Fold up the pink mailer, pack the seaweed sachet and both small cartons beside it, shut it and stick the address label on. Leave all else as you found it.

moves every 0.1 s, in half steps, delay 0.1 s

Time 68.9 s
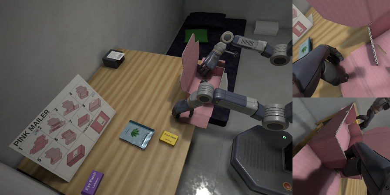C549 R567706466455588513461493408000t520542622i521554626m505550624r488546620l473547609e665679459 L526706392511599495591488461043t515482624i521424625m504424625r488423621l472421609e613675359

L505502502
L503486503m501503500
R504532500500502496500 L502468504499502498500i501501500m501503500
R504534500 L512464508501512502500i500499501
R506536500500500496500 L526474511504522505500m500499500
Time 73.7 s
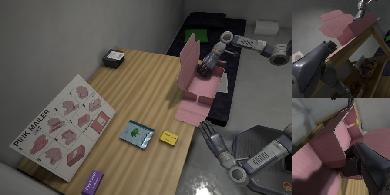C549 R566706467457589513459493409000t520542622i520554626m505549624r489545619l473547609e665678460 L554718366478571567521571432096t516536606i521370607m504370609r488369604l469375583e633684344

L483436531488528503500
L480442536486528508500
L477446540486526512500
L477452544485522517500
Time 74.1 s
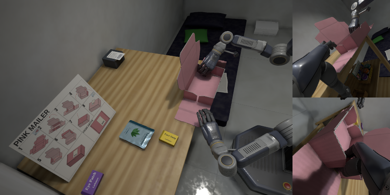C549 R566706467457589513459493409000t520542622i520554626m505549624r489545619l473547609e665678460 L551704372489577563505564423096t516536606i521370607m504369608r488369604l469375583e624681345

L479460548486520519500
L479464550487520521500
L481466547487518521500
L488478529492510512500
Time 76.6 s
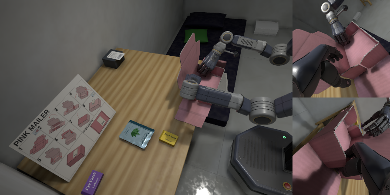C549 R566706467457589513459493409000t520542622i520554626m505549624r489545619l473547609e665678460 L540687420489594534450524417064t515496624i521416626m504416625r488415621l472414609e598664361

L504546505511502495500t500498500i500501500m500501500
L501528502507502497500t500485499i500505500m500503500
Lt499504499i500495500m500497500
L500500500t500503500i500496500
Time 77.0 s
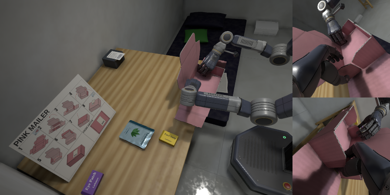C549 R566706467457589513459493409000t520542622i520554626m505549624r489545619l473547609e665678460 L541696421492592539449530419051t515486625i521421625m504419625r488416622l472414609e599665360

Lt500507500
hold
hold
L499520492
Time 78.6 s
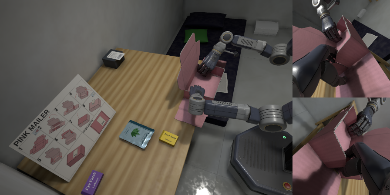C549 R566706467457589512459493409000t520542622i520554626m505549624r489545619l473547609e665678460 L546704416487592538457529415056t508487624i521417625m504416625r488416622l472414609e609673356

Lt513505501
L504512500t514505501
Lt515506501
L504506498t515510500i500496500m500496500r500496500l500497500
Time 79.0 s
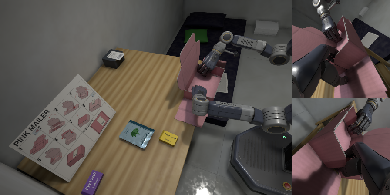C549 R566706467457589512459493409000t520542622i520554626m505549624r489545619l473547609e665678460 L547704415486591538459529414056t510488624i521417625m504416625r488416622l472414609e612675356

L498470496496502495500t516520499i500488500m500488500r500488500l501493498
L492430490492504497500t515530496i500483501m500480501r500484500l501488495
L482416482490498498500t499521497i500482499m500482501r500482500l501489495
L477432471487488495500t491507499m500489500r500489500
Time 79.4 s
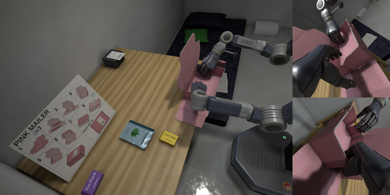C549 R566706467457589512459493409000t520542622i520554626m505549624r489545619l473547609e665678460 L546694413488593534458526413095t527511623i521402626m504401626r488402622l474407608e608673356

L472458458484476492500t489498501r500494500l499493497
L468478444481464491500t493496501l499495497
L466486438478460489500
L467490440478460489500
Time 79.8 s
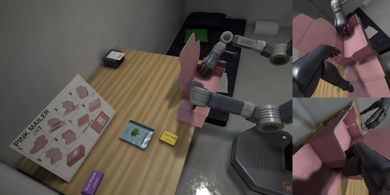C549 R566706467457589512459493409000t520542622i520554626m505549624r489545619l473547609e665678460 L539686402488597519479516403096t516513623i521395624m504394625r488394622l473397603e604670355

L462500451478460489500
L454510463478462489500
L446522475478462488500
L443534483479460487500
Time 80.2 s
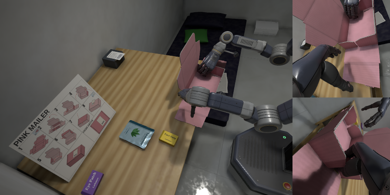C549 R566706467457589513459493409000t520542622i520554626m505549624r489545619l473547609e665678460 L530686391494600500510500401096t515512623i521395624m504394625r488394622l472396602e600668354

L442538485479460487500
L445538488480464489500
L462542496487478495500
L482548503
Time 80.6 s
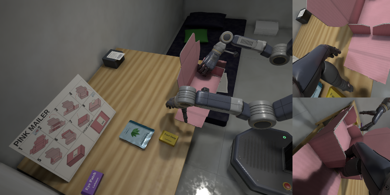C549 R566706467457589512459493409000t520542622i520554626m505549624r489545619l473547609e665678460 L519695387506599485537484408096t515512623i521395624m504394625r488393622l472396602e593662355

L492550506
L495546504500500500500
L506528500
L518510492
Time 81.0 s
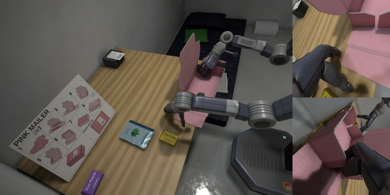C549 R566706467457589512459493409000t520542622i520554626m505549624r489545619l473547609e665678460 L517704387507598484538482409096t515512623i521395624m504394625r488394622l472396602e593662355

L526504489500498500500
L525504487500496500500
L525504487500494500500m500501500
L525504487499492498500
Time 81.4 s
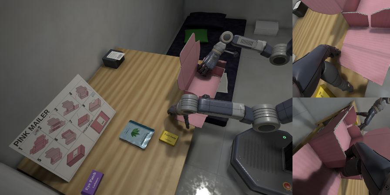C549 R566706467457589513459493409000t520542622i520554626m505549624r489545619l473547609e665678460 L522705384506599485540484410096t515512623i521394624m504393625r488394622l472396602e598666354

L526504489497492499500
L528502489497492499500
L530504488498492496500m501504501
L528504489498492496500
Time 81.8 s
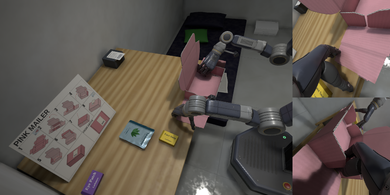C549 R567706466457590512459493409000t520542622i520554626m505550624r488546619l473547609e665678460 L528705381507599485546484413096t515512623i521394624m503391624r488394622l472396602e604671352

L517504495m502505501
L506504500m502506502
Lm502507502
Lm503508502
L503500501t500501500i500498499m503506501r500498499l500498499
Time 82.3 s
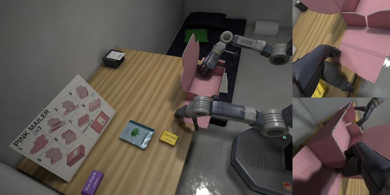C549 R567706466458590512460493409000t520542622i520554626m505550624r488546620l473547609e664678460 L530705380508599486549484414096t515512623i521394624m503391625r488394622l472396602e607673352

L504478500t500510495i500490494m503497496r500492495l500491493
L507456497500502500500t500515491i500483489m503486489r500482488l499486489e493494509
L518456490506502504500t500520486i500479485m502479483r500479485l498484485
L531474481513504505500t500515488i500485488m499485489
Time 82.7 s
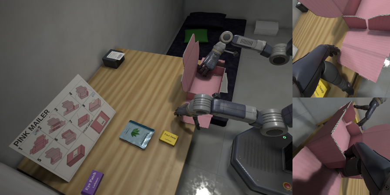C549 R567706466458590512460493409000t520542622i520554626m505550624r488546620l473547609e664678460 L531700380508599486549484414096t515522618i521386619m505388621r488385617l472388596e607673353

L545496466521506509500t499509492m498489493r500492493
L554510458527506513500t497503496i500497497l499496496
L558514457530508514500t498501499
L558516457530508514500t501501499l499496495
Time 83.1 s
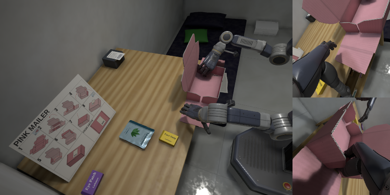C549 R567706466458590512460493409000t520542622i520554626m505550624r488546620l473547609e664678460 L541697373500600501546501411096t514536607i521371607m504370609r487370605l471379588e618679349

L557518461530506514500
L555520464531506513500
L551526470531504513500
L551530477531504513500
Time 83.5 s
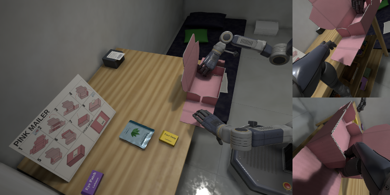C549 R567706466458590512460493409000t520542622i520554626m505550624r488546620l473547609e664678460 L553701365489596525539527412096t515537606i521370607m504369608r487369604l469375583e635684344

L550532479531504511500
L548532480531504511500
L544538482531504511500
L538548487528504510500
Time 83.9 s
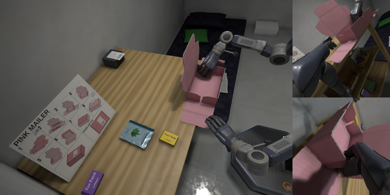C549 R567706466458590512460493409000t520542622i520554626m505550624r488546620l473547609e664678460 L563706361481587545534548419096t515537606i521370607m504369608r487369604l469375583e648684343

L516570498520504507500
L496592506515502505500
L486602508513500505500
L484594509510500504500
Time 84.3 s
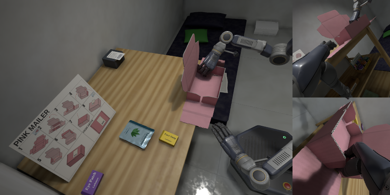C549 R567706466458590512460493409000t520542622i520554626m505550624r488546620l473547609e664678460 L569721359476574562527567431096t515537606i521370607m504369608r487369604l469375583e648684343

L470554517
L452512524500500500500
L445496525
L448490521
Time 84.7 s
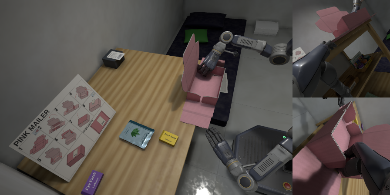C549 R567706466458590512460493409000t520542622i520554626m505550624r488546620l473547609e664678460 L563734362474570567526571435096t515537606i521370607m504369608r487369604l469375583e636684343

L467464514497502499500
L485438506498506501500
L494428507497510499500
L493428514495516498500
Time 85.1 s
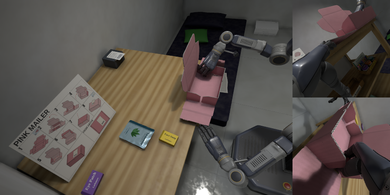C549 R567706466458590512460493409000t520542622i520554626m505550624r488546620l473547609e664678460 L554725365476571566524571433096t515537606i521370607m504369608r487369604l469375583e633683343

L489430520493520499500m500500499
L487432525492524501500
L483434533488526507500
L478438541486526512500
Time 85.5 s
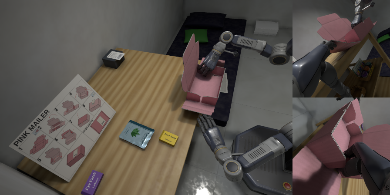C549 R567706466458590512460493409000t520542622i520554626m505550624r488546620l473547609e664678460 L553710369486574565514567427096t515537606i521371607m504370608r487369604l469375583e629683344

L479446548485526517500
L478452550484524520500
L477456555483524522500i500498499
L478462552486520523500
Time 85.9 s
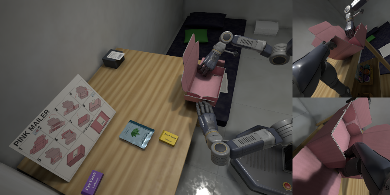C549 R567706466458590512460493409000t520542622i520554626m505550624r488546620l473547609e664678460 L548697378489580558491558419096t515537606i521371608m504370608r487369604l469375583e620680345

L488478533493512514500
hold
L499500503500500500500
hold
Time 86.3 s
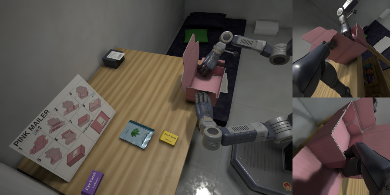C549 R567706466458590512460493409000t520542622i520554626m505550624r488546620l473547609e664678460 L545692385486583554477550417096t515537606i521370607m504370608r487369604l469375583e615678346

hold
hold
L497490519494506502500t500496504i500504503m500504504r500504504l501503504
L494478537490510502500t500488510i500512510m500512511r500512510l503510511
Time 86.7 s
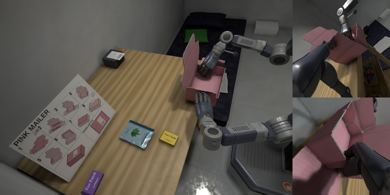C549 R567706466458590512460493409000t520542622i520554626m505550624r488546620l473547609e664678460 L545692385485583554477551417096t515537606i521370607m504370608r487369604l469375583e615678346

L494474544488512503500i500512510m500511510r500512510
L496476543488512503500t500490507i500512509m500512509r500513509l501511510
L496478543488512503500t500494504i500513508m500513508r500513508l500511509
L494478544488512503500t500496503i500513507m500513507r500512507l500511508
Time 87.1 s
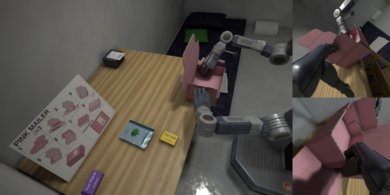C549 R567706466458590512460493409000t520542622i520554626m505550624r488546620l473547609e664678460 L544687393488587549468543416096t515525616i521384618m504382618r488382615l472385594e610675349

L493482546489510505500t500496502i500513505m500513504r500512504l500510507
L493486546489506505500t500496502i500512502m500513501r500512502l501511506
L493490546491506504500t500493504i500509501m500512501r500513500
L493494546491504504500t500492504i500511500m500513500r500512500l500506503
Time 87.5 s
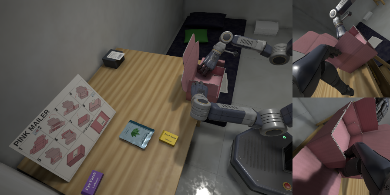C549 R567706466458590512460493409000t520542622i520554626m505550624r488546620l473547609e664678460 L543683402489590542461535415096t515519619i521402626m504398625r488398622l472399604e604671352

L498504548489504505500t500488504i500510500m500512500r500511500l500501501
L502516547489502505500t500487503i500507500m500511500r500505500l500504502
L503524544491502504500t500490501m500505500r500505500l500510503
L503530540t500488500i500499500m500503500r500505500l500510502
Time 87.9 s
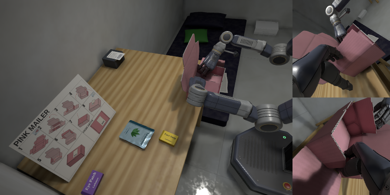C549 R567706466458590512460493409000t520542622i520554626m505550624r488546620l473547609e664678460 L543683411487593535457527414076t515507624i521418626m504414625r488411622l472404607e602669356

L505536533498500501500t500490500r500504500l500504501
L506542526500500500500t500489500l500501500
L506546515506502498500i500503500m500503500
L505548507509502496500t501481499i500510499m500506499
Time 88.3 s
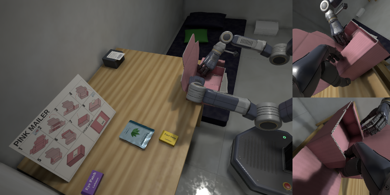C549 R567706466458590512460493409000t520542622i520554626m505550624r488546620l473547609e664678460 L544690418487593534456525414061t515494625i521419626m504416625r488416622l472413609e603670358

L502532504507500497500t502474497i500514498m500508499
Lt500502500i500495500m500498500
Lt499511500i500491500
L500504500t499514500i500490500
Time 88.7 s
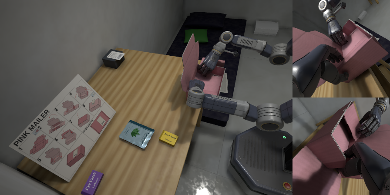C549 R567706466458590512460493409000t519542622i520554626m505550624r488546620l473547609e664678460 L545696419489592538456530416041t516479624i521424625m504422624r488416622l472414609e605671357

Lt500507500i501494500
Lt500501500
hold
L500504500t500495500r500504500l500504500
